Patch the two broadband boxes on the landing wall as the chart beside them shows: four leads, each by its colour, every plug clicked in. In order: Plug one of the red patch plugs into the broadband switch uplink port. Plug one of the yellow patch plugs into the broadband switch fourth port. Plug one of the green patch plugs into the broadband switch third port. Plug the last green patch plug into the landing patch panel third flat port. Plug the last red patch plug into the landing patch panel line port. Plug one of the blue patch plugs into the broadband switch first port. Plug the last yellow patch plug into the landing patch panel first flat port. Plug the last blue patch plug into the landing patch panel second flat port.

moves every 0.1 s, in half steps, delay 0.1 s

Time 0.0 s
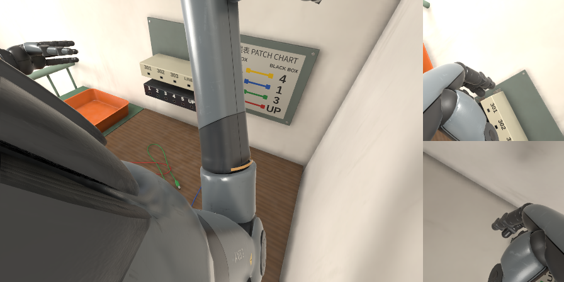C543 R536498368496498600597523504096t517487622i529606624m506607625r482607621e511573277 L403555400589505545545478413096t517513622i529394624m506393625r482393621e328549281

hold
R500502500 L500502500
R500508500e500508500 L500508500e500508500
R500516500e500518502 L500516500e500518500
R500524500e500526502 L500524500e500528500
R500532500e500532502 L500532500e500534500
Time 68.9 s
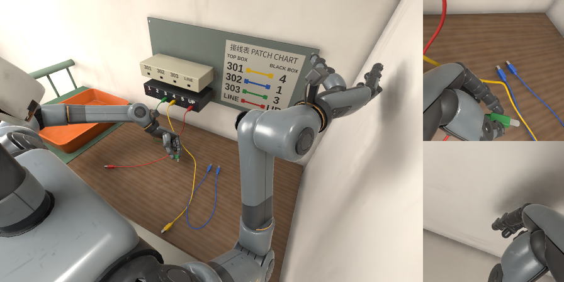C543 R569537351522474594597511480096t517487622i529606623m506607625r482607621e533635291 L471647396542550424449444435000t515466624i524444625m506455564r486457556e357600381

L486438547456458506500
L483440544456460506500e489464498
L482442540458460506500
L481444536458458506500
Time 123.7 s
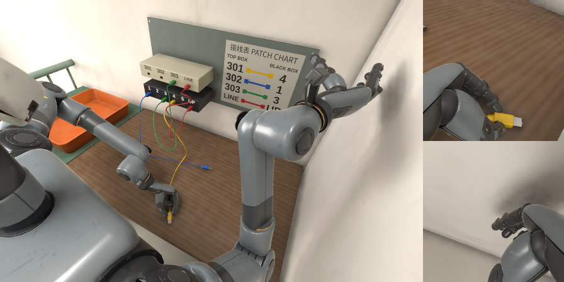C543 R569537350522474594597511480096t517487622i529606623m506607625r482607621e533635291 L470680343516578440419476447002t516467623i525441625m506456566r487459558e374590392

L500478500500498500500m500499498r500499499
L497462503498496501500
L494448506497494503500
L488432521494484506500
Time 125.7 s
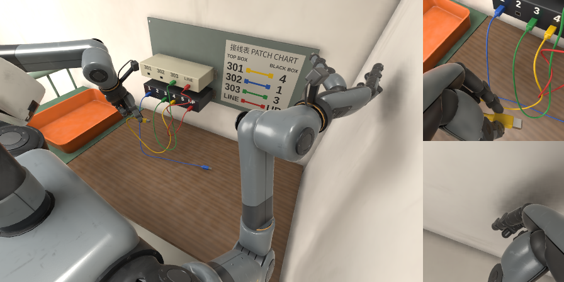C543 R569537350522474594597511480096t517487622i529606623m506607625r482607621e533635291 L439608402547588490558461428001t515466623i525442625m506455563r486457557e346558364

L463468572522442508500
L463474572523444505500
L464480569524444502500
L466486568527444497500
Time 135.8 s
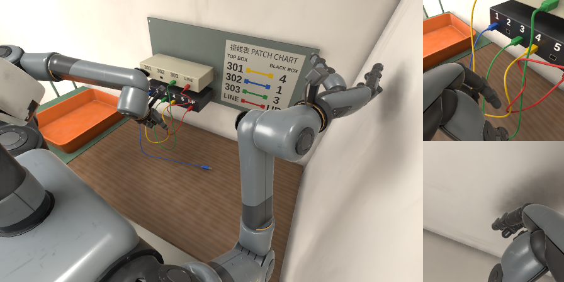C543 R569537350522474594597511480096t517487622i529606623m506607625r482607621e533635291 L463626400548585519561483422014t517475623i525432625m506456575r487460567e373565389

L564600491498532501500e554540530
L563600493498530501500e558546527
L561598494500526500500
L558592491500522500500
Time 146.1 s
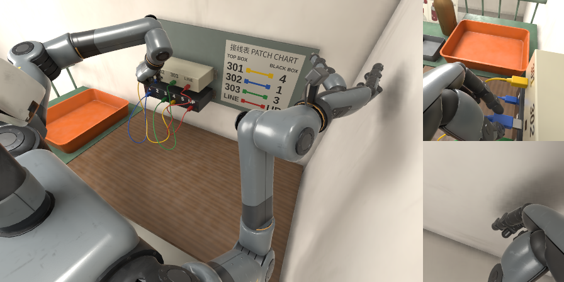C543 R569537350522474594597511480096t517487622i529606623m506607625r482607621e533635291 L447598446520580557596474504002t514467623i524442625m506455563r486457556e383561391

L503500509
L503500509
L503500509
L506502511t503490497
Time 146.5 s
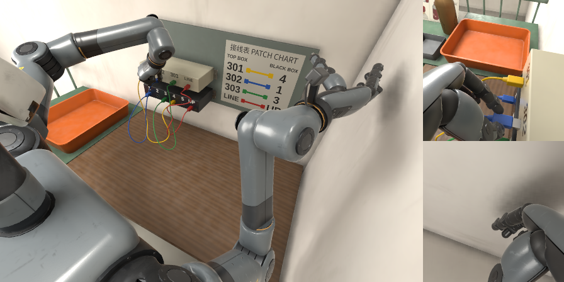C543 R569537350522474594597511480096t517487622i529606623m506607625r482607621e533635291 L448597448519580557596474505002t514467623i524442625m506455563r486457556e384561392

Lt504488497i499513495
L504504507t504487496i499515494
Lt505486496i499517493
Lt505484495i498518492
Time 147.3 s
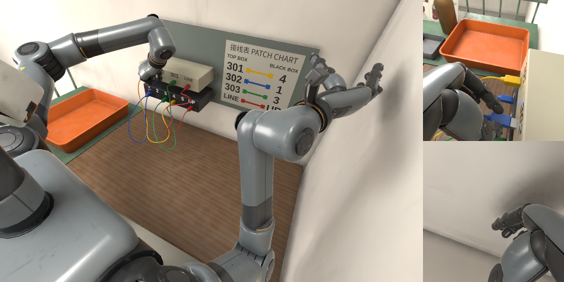C543 R569537350522474594597511480096t517487622i529606623m506607625r482607621e533635291 L449598449519580557596474504000t513465623i524442625m506455563r486457556e385561392

L506504506
hold
hold
hold
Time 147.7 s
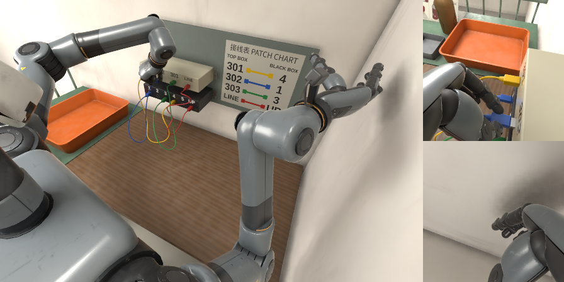C543 R569537350522474594597511480096t517487622i529606623m506607625r482607621e533635291 L449598449519580557596474505000t513465623i524442625m506455563r486457556e385561392

L505504509t508474490i498528485m500500501r500500501
Lt509468485i497535479
L507506508t510468485
L507506508t510468485i497535479
L510506509t511468485i497536478m500500499r500500499
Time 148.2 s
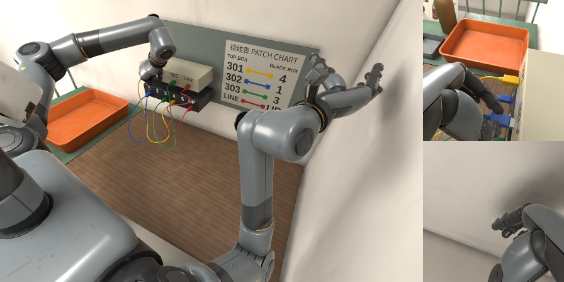C543 R569537350522474594597511480096t517487622i529606623m506607625r482607621e533635291 L449598450519580557596474505000t511463622i524443625m506455564r486457557e385561392

L510506511
L510506511
hold
hold
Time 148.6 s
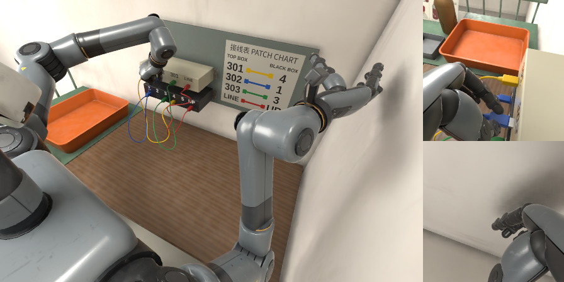C543 R569537350522474594597511480096t517487622i529606623m506607625r482607621e533635291 L449598450519580557596474505000t510462622i524443625m506455563r486457556e386561393

L510508509t517470486
hold
Lt517470486
Lt517469485
hold
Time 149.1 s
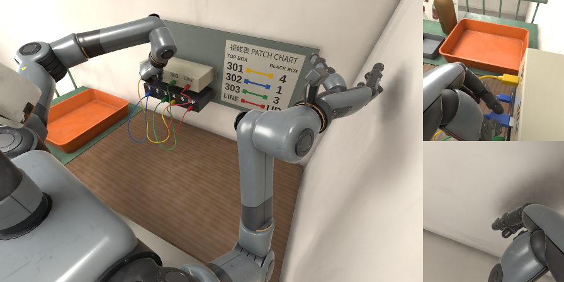C543 R569537350522474594597511480096t517487622i529606623m506607625r482607621e533635291 L449598450519580557597474505000t513463622i524442625m506455563r486457556e386561393

hold
hold
hold
hold
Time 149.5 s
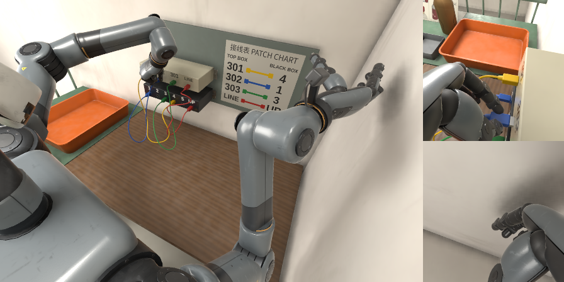C543 R569537349522474594597511480096t517487622i529606623m506607625r482607621e533635291 L450598450519580557597474505000t513464623i524442625m506455563r486457556e386561393

L505508515
L506510519
L507512521
L506512523
L507514527
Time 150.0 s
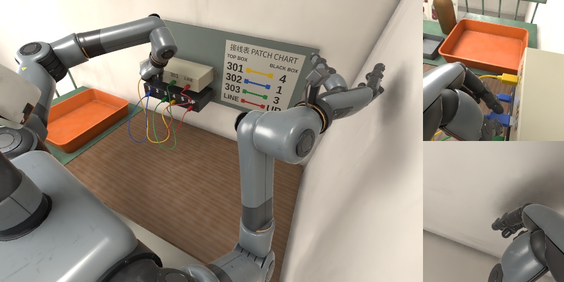C543 R569536349522474594597511480096t517487622i529606623m506607625r482607621e533635291 L450598450519580557597474504000t513464623i524442625m506455563r486457556e387561393

L509514527
hold
L505514521
hold
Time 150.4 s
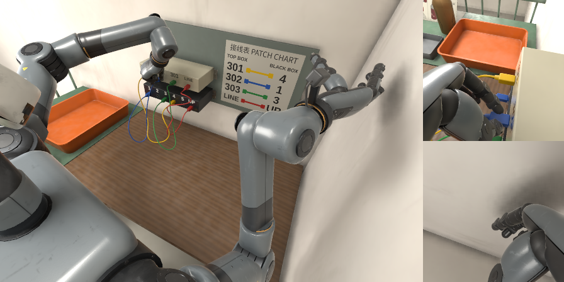C543 R569537349522474594597511480096t517487622i529606623m506607625r482607621e533635291 L450598451519580557597474504000t513464623i524442625m506455563r486457556e387561393

hold
L504514518t511475490i498529485
L503514516t504491498i499510497
L501514510t500501500i500499500
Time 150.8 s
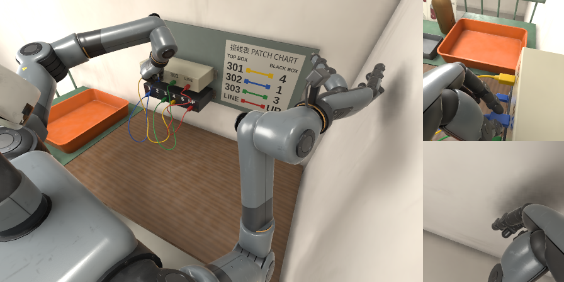C543 R569537349522474594597511480096t517487622i529606623m506607625r482607621e533635291 L450598451519580557596474504000t512464623i524442625m506455563r486457556e387561393

L499514504i500499500
L498514501t501502500i500499500
L496506495t501502500i500498500
L496498493t502505500i501495499m500500502r500501502
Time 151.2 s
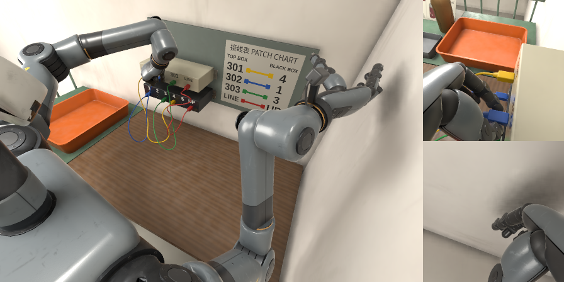C543 R570537351522474594597511480096t517487622i529606623m506607625r482607621e533635291 L450600451519580557597474504004t512468623i525440626m506455563r486457556e386562393

L495492491t503511500i501490499m500500506r500501505
L494486487t504515500i501487499m500502507r500502507
L490482482t503510500i501490500m500501508r500502506
L485474467r500501505e478476486
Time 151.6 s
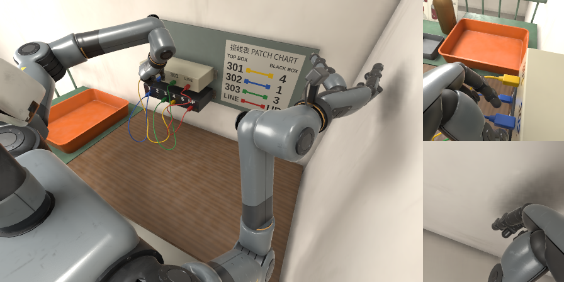C543 R569537351522474594597511480096t517487622i529606623m506607625r482607621e533635291 L448597448519580557596474504023t517481623i526426625m506457572r487460564e384561392

L475468451i500499500m500499504e468470479
L464466443r500500502e457470472
L453470442e447478469
L436470460r500500501e437486464
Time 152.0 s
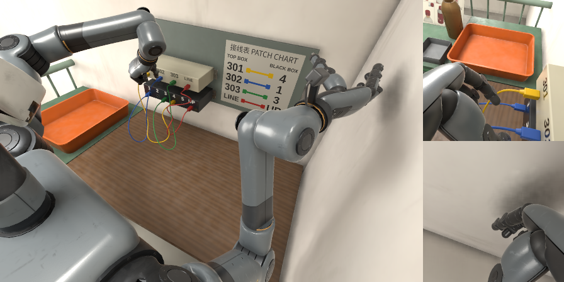C543 R569537350522474594597511480096t517487622i529606623m506607625r482607621e533635291 L439589436519580557596474504024t517482623i526426625m506456574r487460566e374555386

L420468481
L411468500
L415470512
L437480513
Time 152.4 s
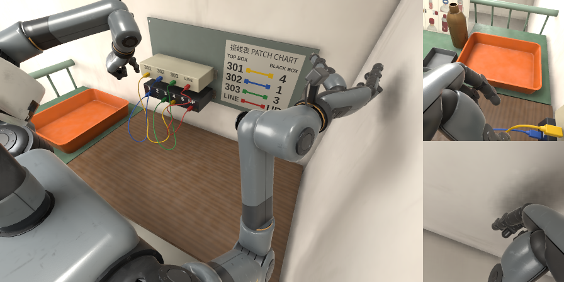C543 R569537350522474594597511480096t517487622i529606623m506607625r482607621e533635291 L421583437520580557596473504024t517482623i526426625m506456574r487460567e360555377

L461486509
L483494506
L496498501
L500500500
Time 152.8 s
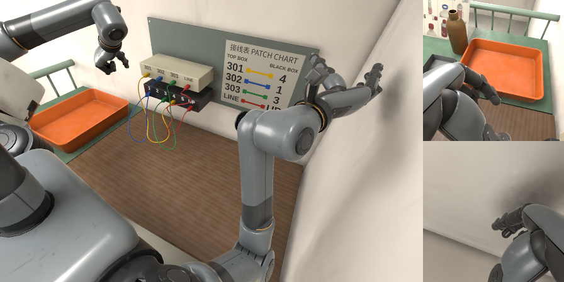C543 R569537350522474594597511480096t517487622i529606623m506607625r482607621e533635291 L417582438519580556596474504024t517482623i526426625m506456574r487460567e357555375

hold
hold
hold
hold
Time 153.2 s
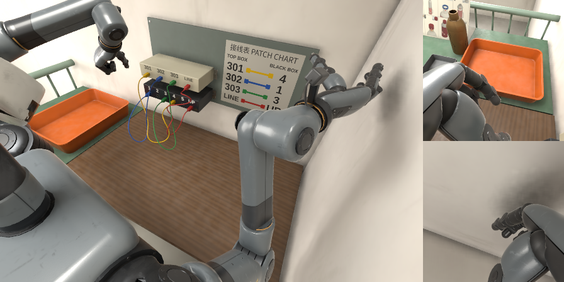C543 R569537350522474594597511480096t517487622i529606623m506607625r482607621e533635291 L417582438519580556596474504024t517482623i526426625m506456574r487460567e357555375

hold
hold
hold
hold
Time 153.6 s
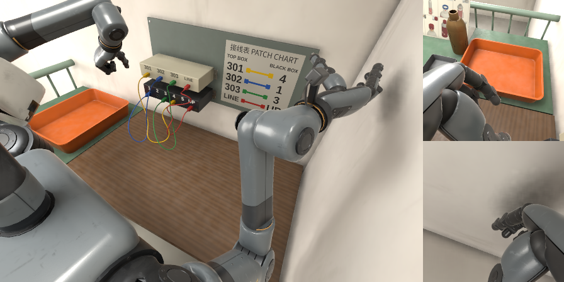C543 R569537350522474594597511480096t517487622i529606623m506607625r482607621e533635291 L417582438519580556596474504024t517482623i526426625m506456574r487460567e357555375

done
